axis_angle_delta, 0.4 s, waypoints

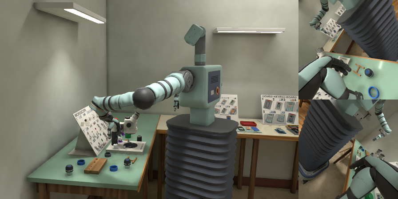R 304 -356 221, 0 -1 -100, -17 99 -1, 59, tips 12 -10 103, 12 88 104, 5 37 62. L 310 410 212, 0 0 -100, 4 100 0, 53, tips 13 -6 105, 20 -72 106, 5 -72 105. Base. Camera -496 1409 631, 50 -85 -17, -86 -51 2

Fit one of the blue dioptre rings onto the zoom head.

right position: 0.1 0.0 0.0; gripper: 5.9; thumb: 0.0 0.0 0.0; index: 0.0 0.1 0.0; middle: 0.0 0.1 0.1
left position: 2.4 -2.4 -14.5; rotation: 0.00 0.00 1.00 11.8; gripper: 6.0; thumb: -0.1 0.4 0.0; index: 0.0 -0.4 0.0; middle: 0.0 -0.4 0.0
base: 0.0 0.0 0.0
